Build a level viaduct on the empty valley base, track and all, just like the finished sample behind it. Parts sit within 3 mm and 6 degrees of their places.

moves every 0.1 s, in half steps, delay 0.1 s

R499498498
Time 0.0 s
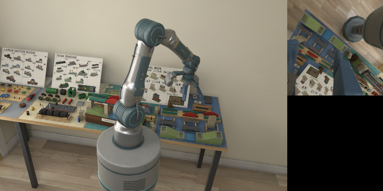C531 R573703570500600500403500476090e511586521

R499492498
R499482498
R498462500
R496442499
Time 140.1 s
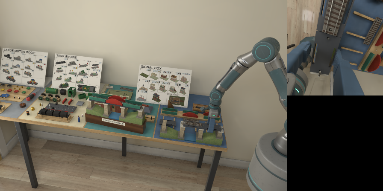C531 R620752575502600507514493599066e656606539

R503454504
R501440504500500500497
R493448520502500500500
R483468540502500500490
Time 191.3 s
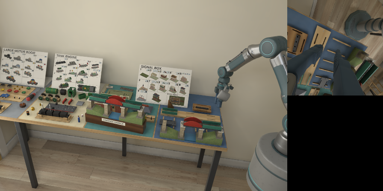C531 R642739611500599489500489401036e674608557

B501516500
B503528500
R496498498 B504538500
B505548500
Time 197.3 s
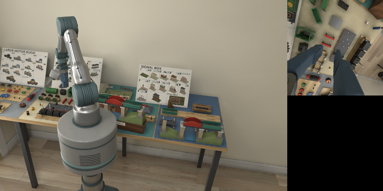C531 R363739657500599489501489401036e396608603

R508496506
R519492511
R533486524
R546480538
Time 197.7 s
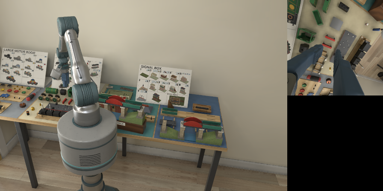C531 R366738659500599489501489401036e397608604

R561474553
R573472560
R579470566
R582468568
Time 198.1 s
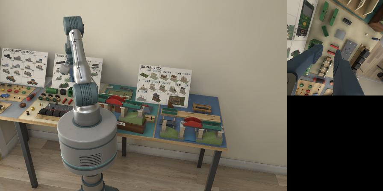C531 R379733671499599489501489401036e404609607

R582468570
R582468568
R580470568
R580468568
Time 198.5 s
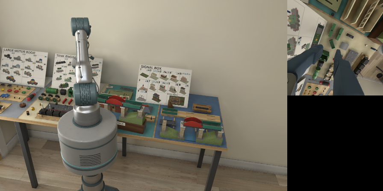C531 R396726685499599489501489401036e412611613

R580470568
R580468568
R580470568
R580468568
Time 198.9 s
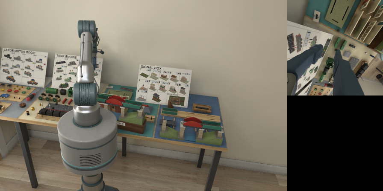C531 R414720700499599489501489401036e420616620

R580470568
R578474568
R576490566
R572510562
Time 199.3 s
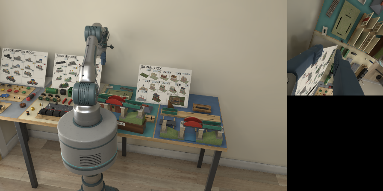C531 R431715715499599489501489401036e428627628

R557544549
R538574532
R517596515
R504604504
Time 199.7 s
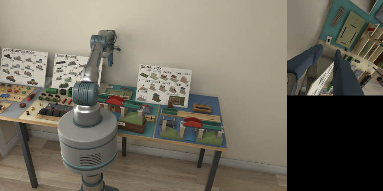C531 R442726725499599488501488401036e435644638

R498608496
R498606496
R498606496
R498602496
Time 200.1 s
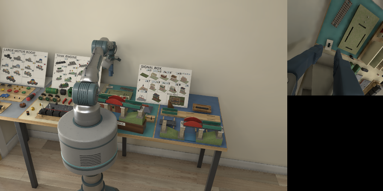C531 R442749725500599489501489401036e435654641

R498588496
R498568496
R498542498
R498520496
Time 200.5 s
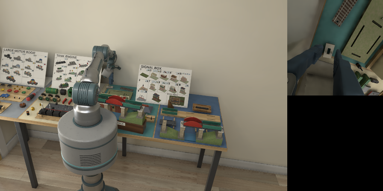C531 R442767725500599489501489401036e435665644

R498506496
R498504496
hold
R500500498
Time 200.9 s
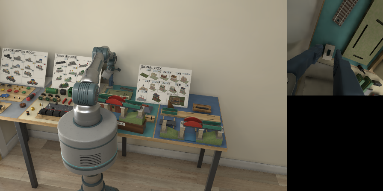C531 R442770725500599489501489401036e435667645

hold
R500498496
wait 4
R496496496
R496496494
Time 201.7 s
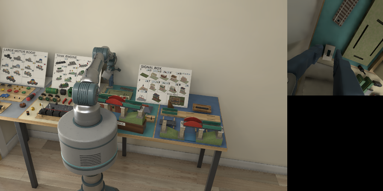C531 R442770725500599489501489401036e435667645

R496496494
hold
hold
R502502494
R506508492
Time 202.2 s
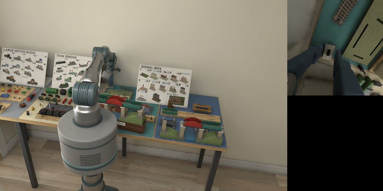C531 R442770725500599489501489401036e435667645

R506522494
R502530496
R500528498
R498516498
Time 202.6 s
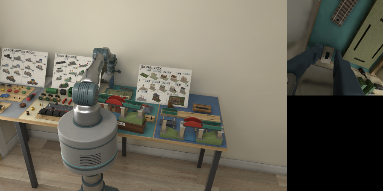C531 R443775724500599489501489401036e436670645

R498508496
R498502496500498500500
hold
R500498498500500500500
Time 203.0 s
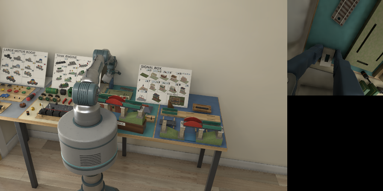C531 R443777724500599489501489401036e436672645

R498498498500500500464
hold
R500498496
hold
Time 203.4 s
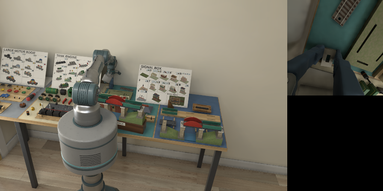C531 R443777725500599489502489401031e436672645

hold
hold
R498486496
R498472496
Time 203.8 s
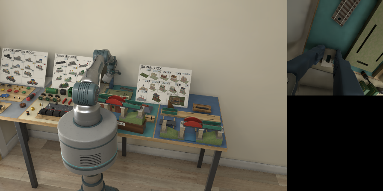C531 R443777724500599489502489401030e436672645

R500448494500502500500
R503430488500504500500
R515412475502508500500
R526406456500512500500
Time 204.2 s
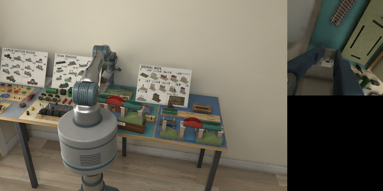C531 R444766723499599489499489401030e436664644

R541414435500520500500
R551434421500526498500
R558452409500530498500
R559464405500530498500
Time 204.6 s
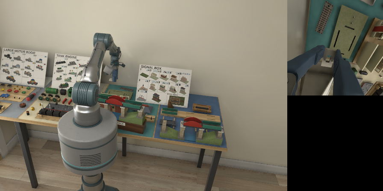C531 R453750709499600491484491402030e440640635

R560470403500530500500
R562472403500530500500
R563470404499532498500
R561470404499532498500
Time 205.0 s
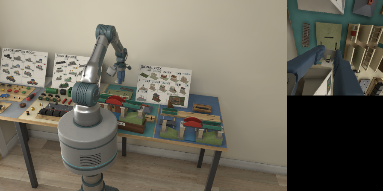C531 R466745689497600493462492408030e448623623

R561470404501532497500
R562470404500530500500
R562470404500530500500
R562472405500532500500
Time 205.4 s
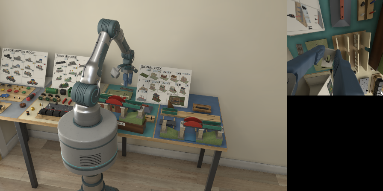C531 R479739669496600495442493419030e454611610

R561472405499532498500
R561470404499530499500
R562470405499530499500
R562472406500532500500
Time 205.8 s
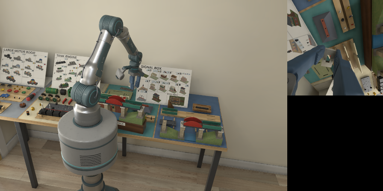C531 R493733649495600497425494435030e459602596

R562472404499532502500
R563472405497530501500
R562470404498530499500
R561470405498532499500
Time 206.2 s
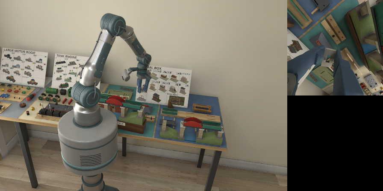C531 R506728629493600498412493454030e463597583

R561470405500532500500
R564472406497530501500
R564472404498530501500
R564472404498532500500
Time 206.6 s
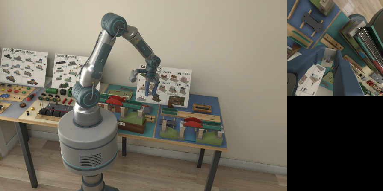C531 R519722609492600500403492475030e465594571

R563470406498532500500
R563472406498530502500
R565484405498530502500
R561504408498530500500
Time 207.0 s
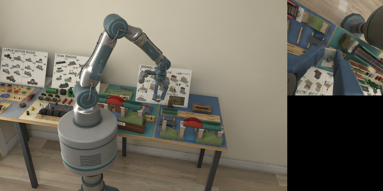C531 R532717589491600502400491498030e468593562

R551536424498524500500
R537568445498518500500
R521594470498510500500
R507604486498504498500
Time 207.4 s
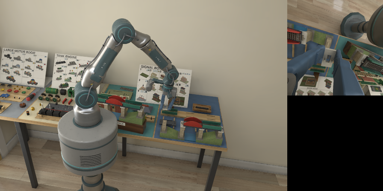C531 R542727575490599503402489515030e478597557

R501596496
R498578500
R498550500
R500526500
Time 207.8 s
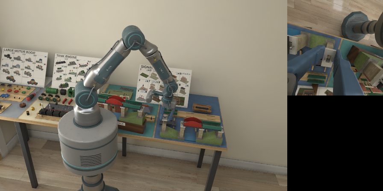C531 R543746574490599502402490516030e491606559

R500510498
R498506498
R498504498
hold
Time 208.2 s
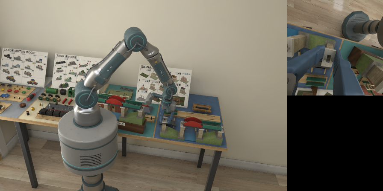C531 R543749574490600502402490516030e493608560

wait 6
R498498500
R498500500
R498500500
hold
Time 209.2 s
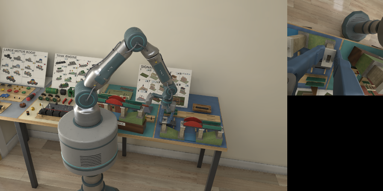C531 R543749574490600502402490516030e494608560

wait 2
R500500498
R500502498500498502500
R500506498
R500506498
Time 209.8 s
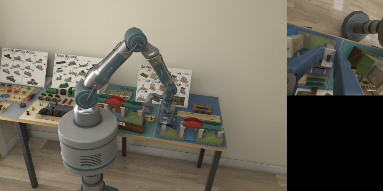C531 R543750574490599502402490515030e494609560

R498508498
R498508498
R498508498
R498504500
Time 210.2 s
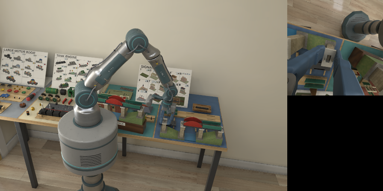C531 R543752574489599502402489515030e496610560

hold
hold
R500500498
hold
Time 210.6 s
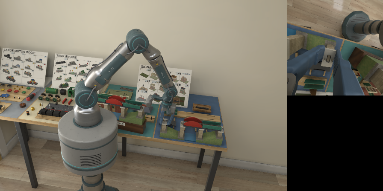C531 R543753574489599502402489515030e496610561

hold
R498500498502500500510
hold
R498500498500500500500
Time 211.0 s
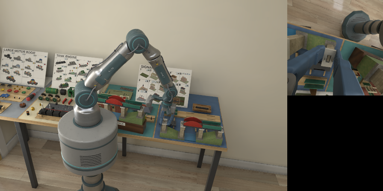C531 R543753574490599503402489514031e496611560

R498498500
hold
hold
hold
R496490499
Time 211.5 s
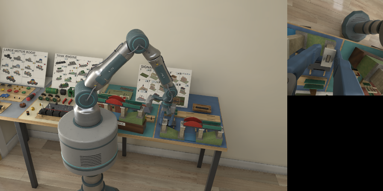C531 R543753574489599503402489515040e496611561

R494478499
R496460501500502500500
R499448506500508500504
R507454523500526498500
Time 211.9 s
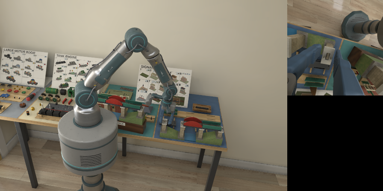C531 R542749574489599503402489515040e493608560

R512472540497546497508
R517492556497562497500
R522502564497572499505
R521508566499576498500
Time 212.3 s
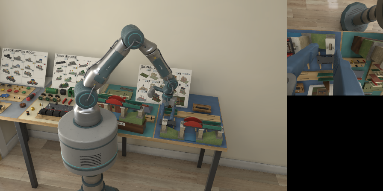C531 R545742582492600504411492544048e490606563

R522508566500576497505
R520510565500574497500
R521512566501574498504
R521524565502574497500
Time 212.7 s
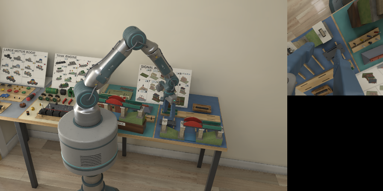C531 R550745597496600506448493585058e492610570

R521540562503572497503
R515564555504564499500
R514580544504552498500
R508580524502532498500
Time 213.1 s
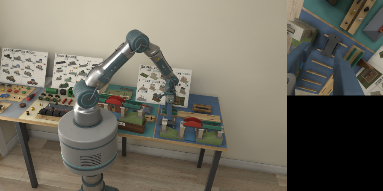C531 R554754610500600507497493600065e497618578

R503566508502514498500
R498542500
R498520498
R498508498
